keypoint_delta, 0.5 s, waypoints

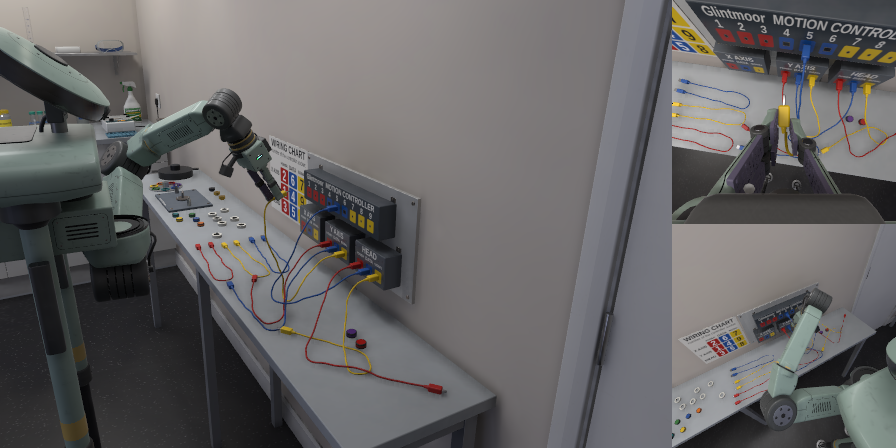R -149 378 1277, 40 86 31, 61 0 -79, 14. Base. Camera 678, 0 34 94, 100 -1 0

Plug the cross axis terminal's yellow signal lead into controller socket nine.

R609512409491517457469516475
